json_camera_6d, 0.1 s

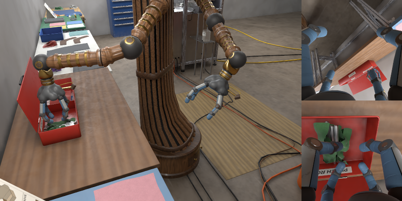R -478 84 1147, 8 91 40, -43 39 -81, 64, tips 0 -43 178, 39 0 177, 0 41 177, -40 0 177. L 253 30 1131, -54 79 29, 29 50 -82, 160, tips 0 89 179, 90 0 179, 0 -90 179, -90 0 179. Base. Camera 1599, -3 -86 -51
{"right": {"position": [-0.478, 0.084, 1.147], "rotation": [0.900, 0.106, -0.423, -0.429, 0.393, -0.813], "gripper": 0.064, "thumb": [0.000, -0.043, 0.178], "index": [0.039, 0.000, 0.177], "middle": [0.000, 0.041, 0.177], "ring": [-0.040, 0.000, 0.177]}, "left": {"position": [0.253, 0.030, 1.131], "rotation": [0.790, 0.360, 0.496, 0.286, 0.499, -0.818], "gripper": 0.160, "thumb": [0.000, 0.089, 0.179], "index": [0.090, 0.000, 0.179], "middle": [0.000, -0.090, 0.179], "ring": [-0.090, 0.000, 0.179]}, "base": [0.000, 0.000, 0.000]}

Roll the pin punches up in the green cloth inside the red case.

{"right": {"position": [-0.479, 0.093, 1.152], "rotation": [0.896, 0.067, -0.439, -0.432, 0.354, -0.829], "gripper": 0.062, "thumb": [0.000, -0.043, 0.178], "index": [0.040, 0.000, 0.178], "middle": [0.000, 0.041, 0.178], "ring": [-0.041, 0.000, 0.178]}, "left": {"position": [0.253, 0.030, 1.131], "rotation": [0.790, 0.361, 0.495, 0.286, 0.498, -0.819], "gripper": 0.159, "thumb": [0.000, 0.090, 0.179], "index": [0.090, 0.000, 0.178], "middle": [0.000, -0.089, 0.178], "ring": [-0.090, 0.000, 0.178]}, "base": [0.000, 0.000, 0.000]}
